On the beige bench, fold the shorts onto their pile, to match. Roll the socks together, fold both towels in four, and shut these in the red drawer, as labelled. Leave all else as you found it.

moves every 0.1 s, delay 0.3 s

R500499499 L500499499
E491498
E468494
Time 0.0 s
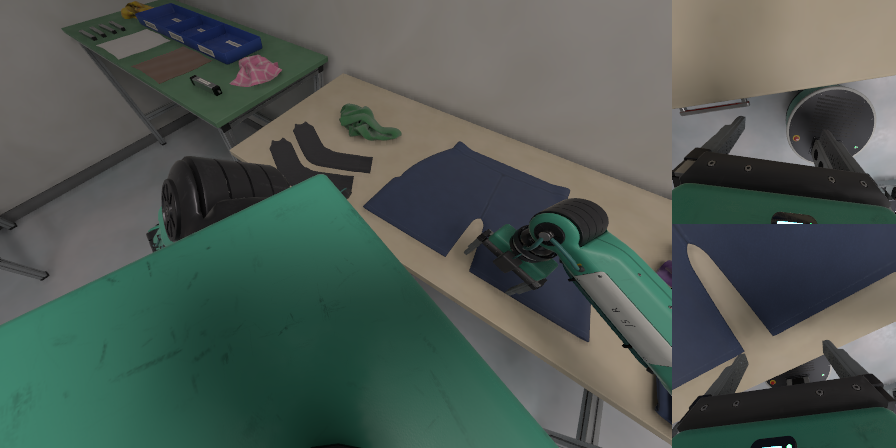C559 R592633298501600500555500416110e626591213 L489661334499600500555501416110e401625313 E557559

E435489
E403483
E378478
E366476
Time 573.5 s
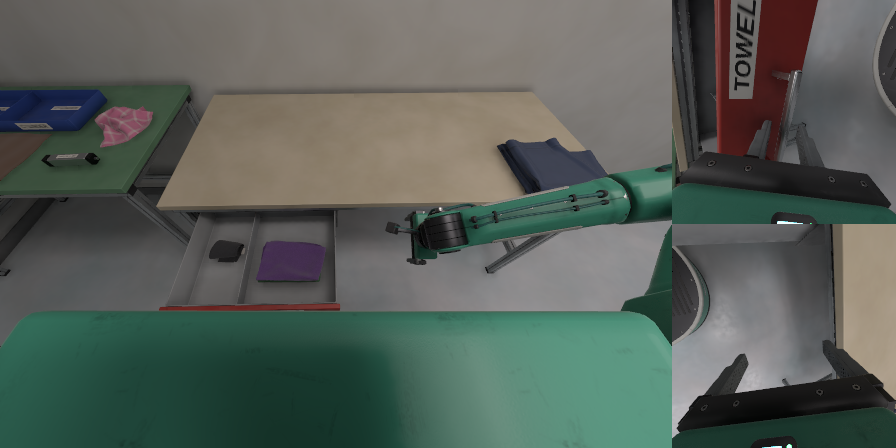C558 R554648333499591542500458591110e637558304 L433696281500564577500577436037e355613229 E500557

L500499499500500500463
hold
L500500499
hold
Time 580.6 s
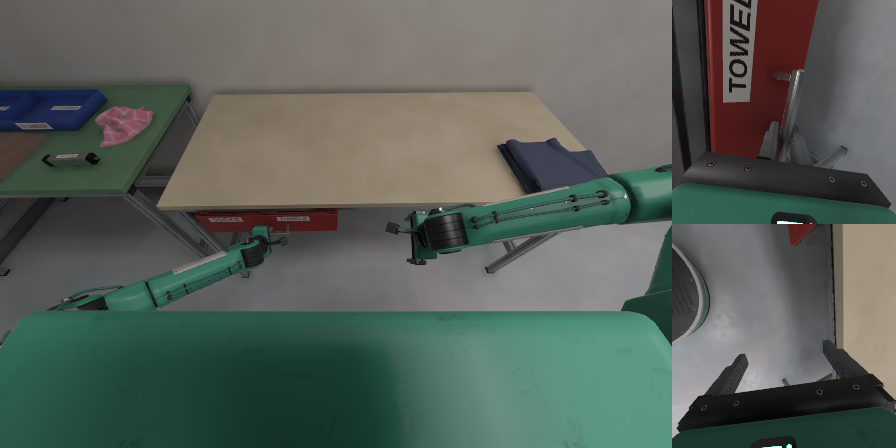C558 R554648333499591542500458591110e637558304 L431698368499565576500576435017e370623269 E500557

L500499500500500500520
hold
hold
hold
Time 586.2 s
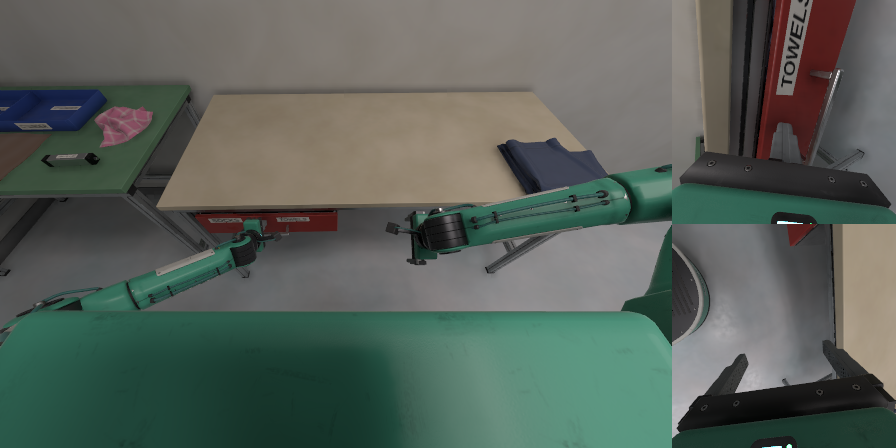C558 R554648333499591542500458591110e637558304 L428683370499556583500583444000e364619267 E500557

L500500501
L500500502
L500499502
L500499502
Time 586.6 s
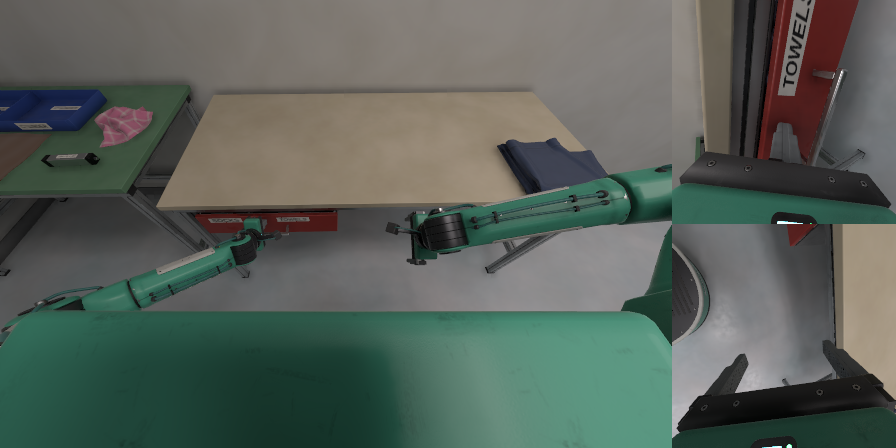C558 R554648333499591542500458591110e637558304 L428683371500556583500583444000e364619267 E500557

L500499503
L500499503501500500500
L500499499500500500500
L500499499500500500500
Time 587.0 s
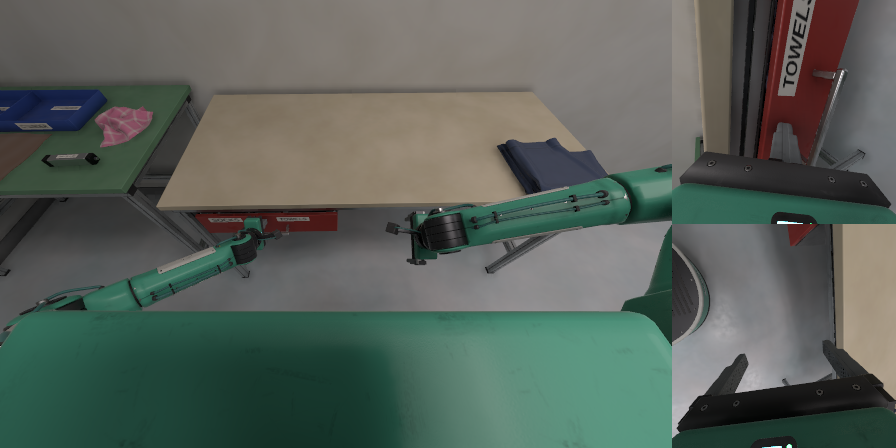C558 R554648333499591542500458591110e637558304 L428683372499556583500583444000e365619268 E500557

hold
hold
hold
hold
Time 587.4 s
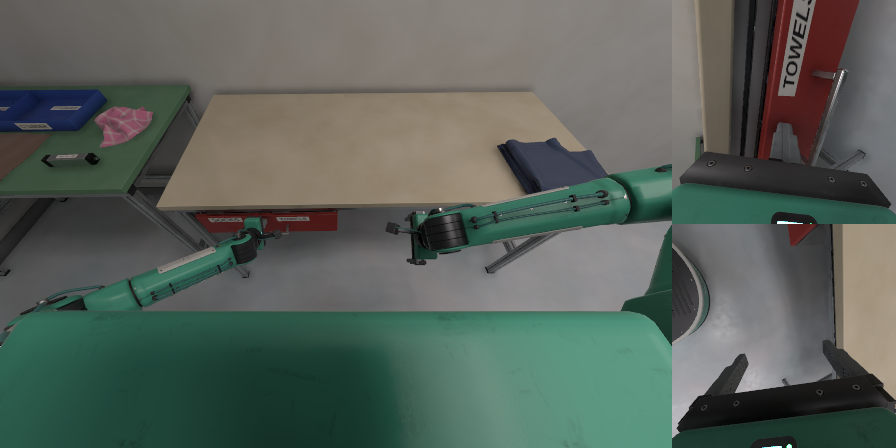C558 R554648333499591542500458591110e637558304 L428683371499556583500583444000e365619268 E500557

L500494494
L500489487
L500485479
L500482475
L500481473
L500482472500500500519
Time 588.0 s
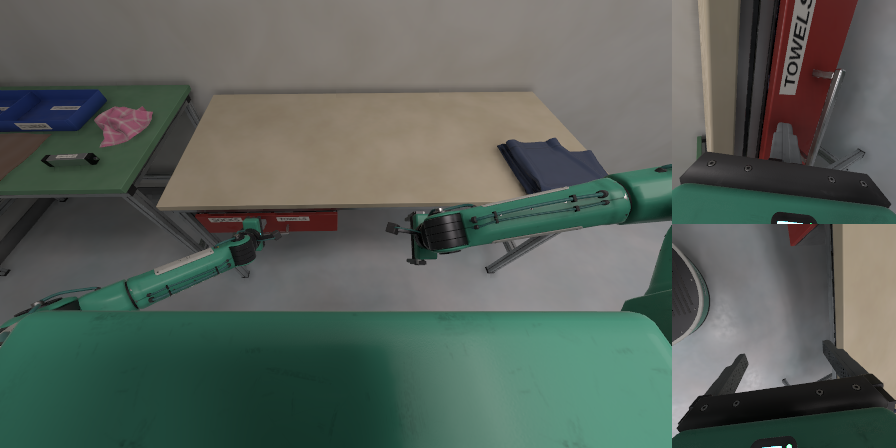C558 R554648333499591542500458591110e637558304 L428681369499556583500583444000e363618266 E500557

L500484473
L500485472499500500537
L499486471
L500486470498500500532
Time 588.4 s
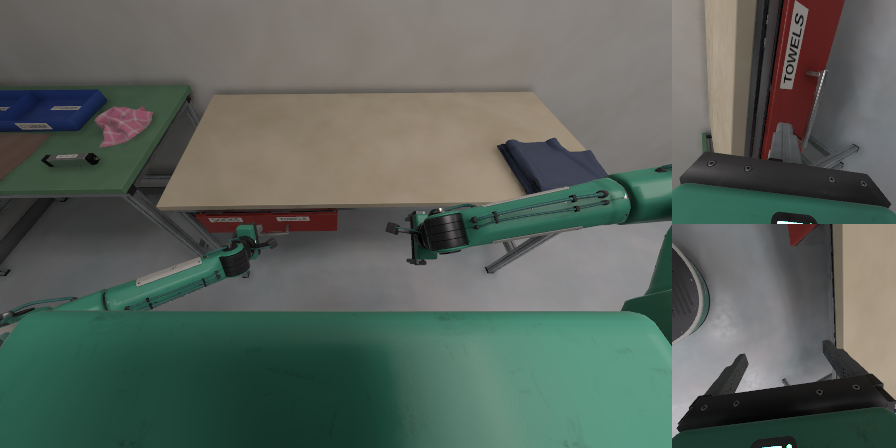C558 R554648333499591542500458591110e637558304 L428673358499556583501583444008e358613260 E500557

L500487471
L500487470498500500532e490485492
L500489470498501500500
L500490471498501500517
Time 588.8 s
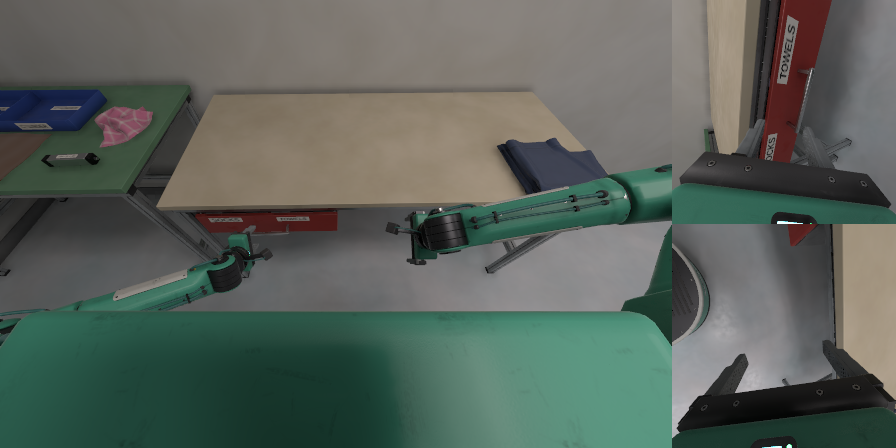C558 R554648333499591542500458591110e637558304 L428667345500558581501581442066e353608255 E500557

L500492475
L500494483
L500497492
L500499497
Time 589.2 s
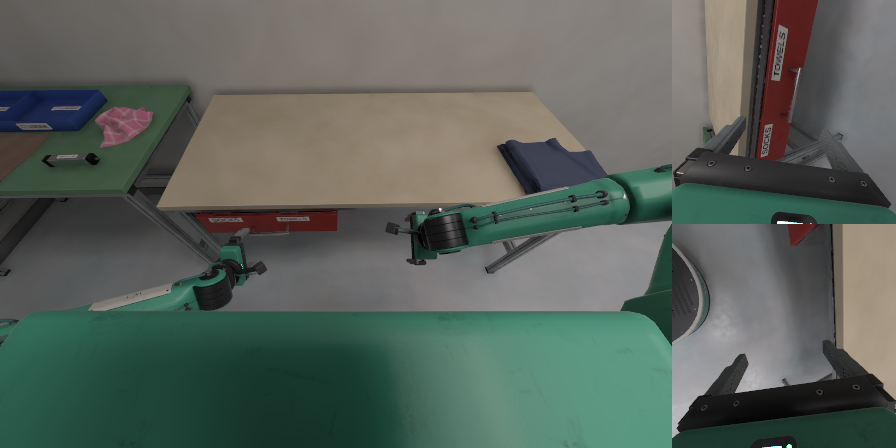C558 R554649333499591542500458591110e637558304 L428662332500561580500580439110e348602250 E500557

hold
hold
hold
hold
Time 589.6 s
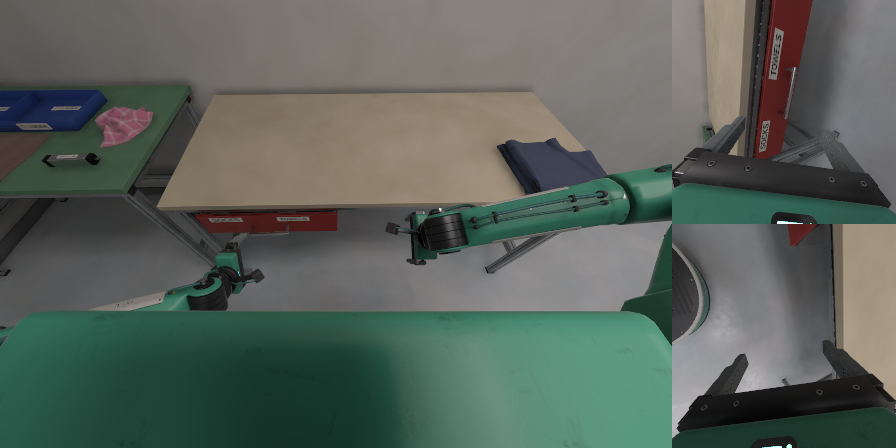C558 R554649333499591542500458591110e637558304 L428661328500561579500579439110e347600248 E500557

hold
hold
hold
hold
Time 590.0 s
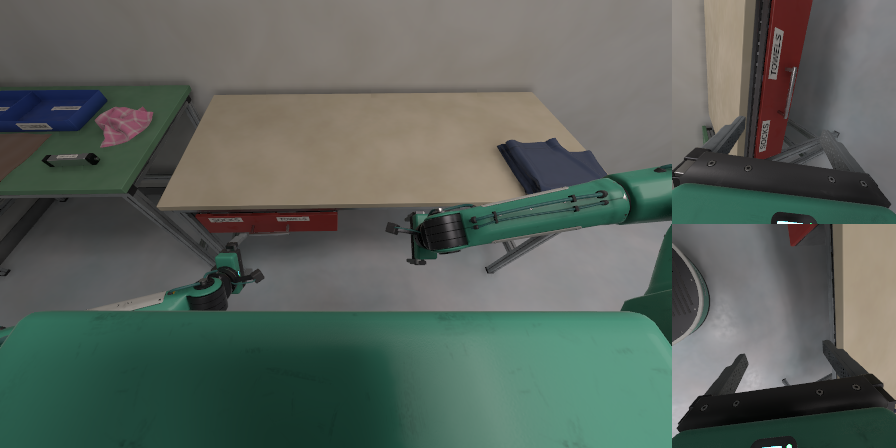C558 R554649333499591542500458591110e637558304 L428661328500561579500579439110e347600248 E500557

hold
hold
hold
hold
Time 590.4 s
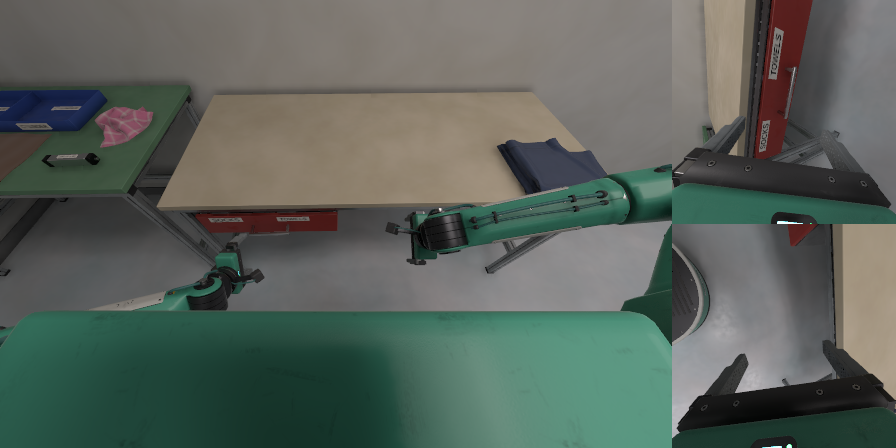C558 R554649333499591542500458591110e637558304 L428661328500561579500579439110e347600248 E500557

done
